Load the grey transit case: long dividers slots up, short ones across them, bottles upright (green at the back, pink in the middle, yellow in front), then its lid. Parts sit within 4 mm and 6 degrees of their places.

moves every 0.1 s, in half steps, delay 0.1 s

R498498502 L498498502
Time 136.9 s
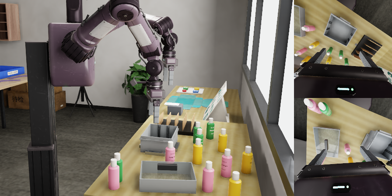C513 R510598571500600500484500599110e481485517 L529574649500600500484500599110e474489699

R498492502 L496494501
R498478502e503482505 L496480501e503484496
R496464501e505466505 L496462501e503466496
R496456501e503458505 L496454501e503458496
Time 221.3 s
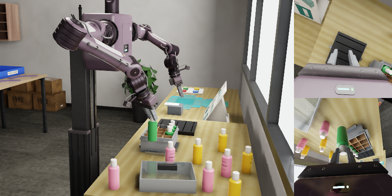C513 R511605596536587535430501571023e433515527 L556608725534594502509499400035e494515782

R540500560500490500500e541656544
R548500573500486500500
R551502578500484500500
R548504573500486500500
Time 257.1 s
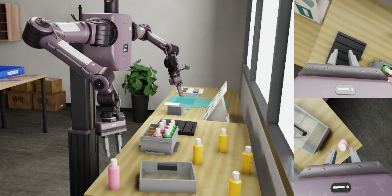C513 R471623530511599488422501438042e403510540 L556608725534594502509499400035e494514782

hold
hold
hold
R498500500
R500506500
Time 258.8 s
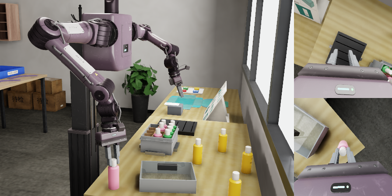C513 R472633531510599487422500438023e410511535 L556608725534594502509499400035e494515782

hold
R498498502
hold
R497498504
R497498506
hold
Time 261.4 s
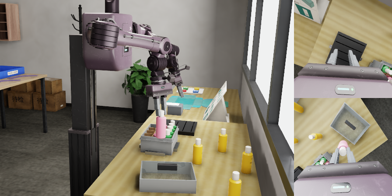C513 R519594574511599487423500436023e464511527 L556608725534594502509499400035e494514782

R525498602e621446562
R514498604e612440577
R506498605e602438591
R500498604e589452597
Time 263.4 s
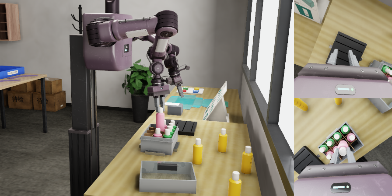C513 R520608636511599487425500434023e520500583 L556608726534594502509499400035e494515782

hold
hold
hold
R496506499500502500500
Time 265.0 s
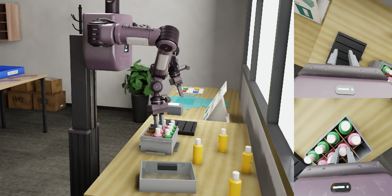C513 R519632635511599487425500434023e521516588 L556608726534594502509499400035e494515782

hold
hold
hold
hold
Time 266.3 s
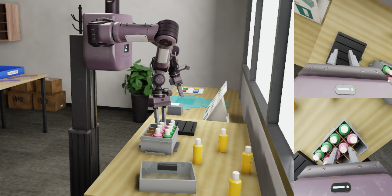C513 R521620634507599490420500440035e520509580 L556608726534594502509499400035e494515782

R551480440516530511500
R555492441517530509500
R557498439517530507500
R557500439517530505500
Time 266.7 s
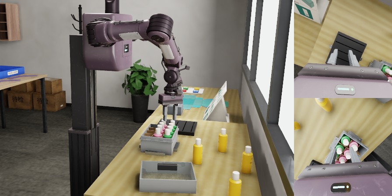C513 R532615621498600502408499460042e511505562 L556608725534594502509499400035e494515782

R557502439518528503500e469510458
R557504439518528503500e472510463
R557506439518530503500e478516474
R557510439518530501500
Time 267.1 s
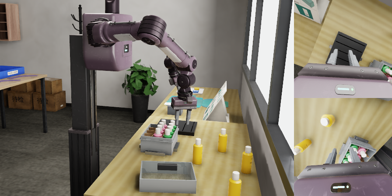C513 R546616608497599516402500482042e504507551 L556608726534594502509499400035e493515782

R557516443518528501500
R552520448518526499500
R535524463514522498500
R518524481508516499500
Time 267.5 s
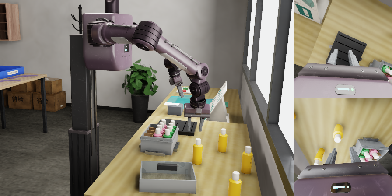C513 R559619595501595531400500503042e500512547 L556608725534594502509499400035e493515782

R505512493
hold
R498498500500500498500
hold
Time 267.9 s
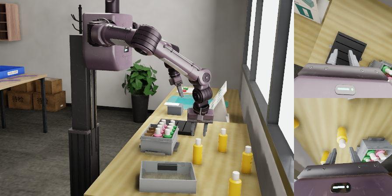C513 R562623592503594534401500510042e499516546 L556608726534594502509499400035e493515782

hold
hold
hold
R496500501
hold
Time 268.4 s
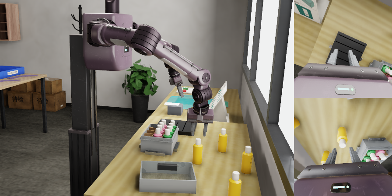C513 R562623592503594534401500510042e499516546 L556608725534594502509499400035e493515782

R498498502
hold
hold
hold
R496512497
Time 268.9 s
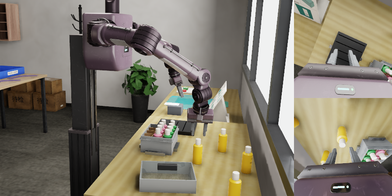C513 R562623593503594534401500510042e499516546 L556608726534594502509499400035e493515782

R498524498
R498530498
R498530498500500500478
R496526497
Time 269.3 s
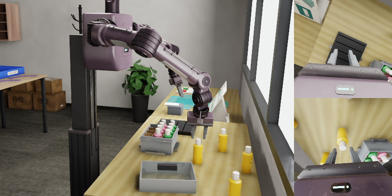C513 R562627593503594534401500510042e500518547 L556608726534594502509499400035e493515782

R496518499
R496508499500500498500
hold
hold
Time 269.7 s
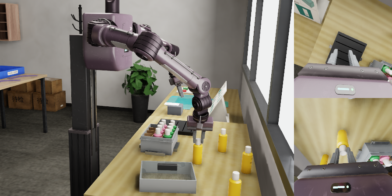C513 R562631593504594534401500510023e501521548 L556608726534594502509499400035e493515782

R498500500500500500495
hold
hold
hold
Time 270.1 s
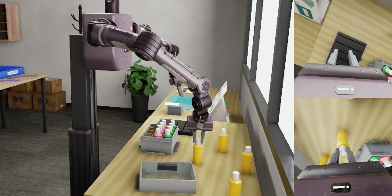C513 R562631593503594534401500510023e501521548 L556608726534594502509499400035e493515782

R496482499
R496458501500498500500e501470496
R493428505500494500500
R486408512500492500500
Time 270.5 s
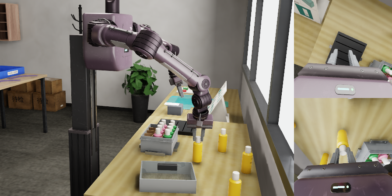C513 R562625593503594534400500509023e500515547 L556608725534594502509499400035e493515782

R476402520500492500500
R468406533500492500500
R456418545502492500500
R446430555502492500500e483466491
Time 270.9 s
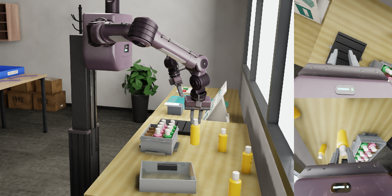C513 R557607598502594534400500504023e496507543 L556608726534594502509499400035e493515782

R438448564500492500500e492474499
R433462571500490500500e498486500
R430478577502490500500e507494507
R429488579502492500500
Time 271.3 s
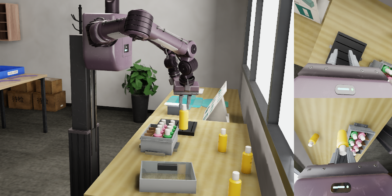C513 R544595612500594534400501497023e492501541 L556608725534594502509499400035e493514782

R427494579500492500500
R428498577500492500500
R426500576502492502500
R428498577502492500500e538504539
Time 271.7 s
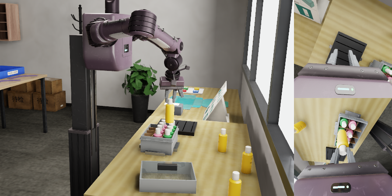C513 R529594630497594534400501491023e497502545 L556608726534594502509499400035e493515782

R430504573500492500500e543502544
R438512566500492500500
R453536549500492500500
R469560529502492500500
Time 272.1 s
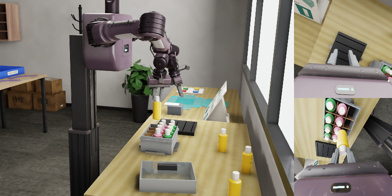C513 R514595647495594534401500485023e506504554 L556608726534594502509499400035e493515782

R481558513
R492540501500498500500
R496518497
R496504497
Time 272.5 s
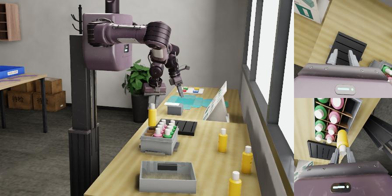C513 R510607651493594534402500481023e510512559 L556608725534594502509499400035e494515782

hold
hold
R498506502498498500500
R497514504496498499500
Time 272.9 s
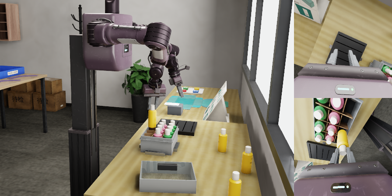C513 R510608651493594534402500481023e510512559 L556608726534594502509499400035e493515782

R498520502e509504516
R498526500
R496542497
R496558497
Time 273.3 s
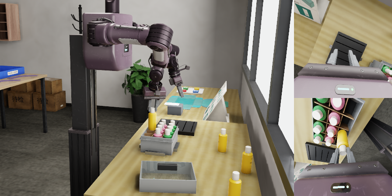C513 R510612652493595532402500480023e512514562 L556608726534594502509499400035e494514782

R496562497
R498556498
R498542500
R496530499500500500512e504514513
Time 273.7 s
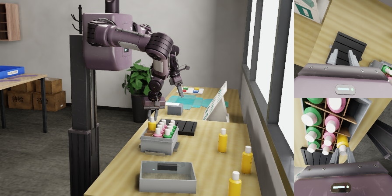C513 R510626652493594532402500480023e512523564 L556608725534594502509499400035e494514782

R498520500
R498512498
hold
hold
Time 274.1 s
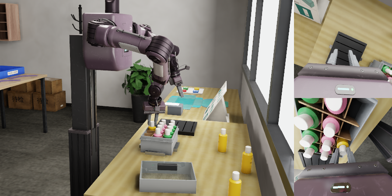C513 R510631652493594532402500480030e513525566 L556608726534594502509499400035e494515782

hold
hold
hold
R496480497
R500458498500502500507
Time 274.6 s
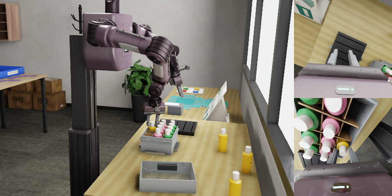C513 R510631652493595532402500480035e513526566 L556608726534594502509499400035e494515782

R517442495500508500500
R534438490500516500500
R564452483500524500500e493466481
R591474477500528500500e496476489
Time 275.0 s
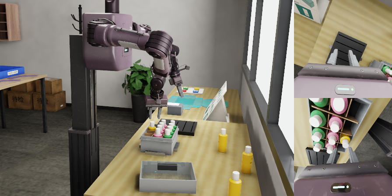C513 R516618650496594533401500489042e511517561 L556608726534594502509499400035e494515782

R604488474500528500500e497488493
R606496474502528500500e500498500
R606498474502528498500e503500505
R602498473500528498500
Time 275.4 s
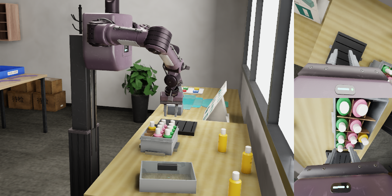C513 R536616645502594533400499508042e511516560 L556608726534594502509499400035e494515782

R602498473500528500500
R602500473500528500500
R604502472500528498500e517508531
R604500474500528498500e518508538
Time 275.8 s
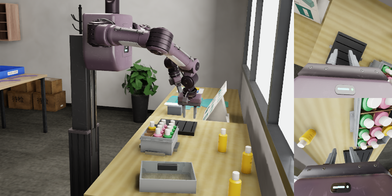C513 R560616639509594532404499529042e513517564 L556608726534594502509499400035e493515782

R604502474500530498500e519514544
R602506473500530498500e523518555
R598512473500528498500e523522565
R590516475500526498500
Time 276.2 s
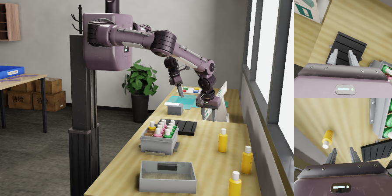C513 R584617634516594530413499550042e517520573 L556608726534594502509499400035e493515782

R562520482500518498500
R532520489500512498500
R511512494
R499502496
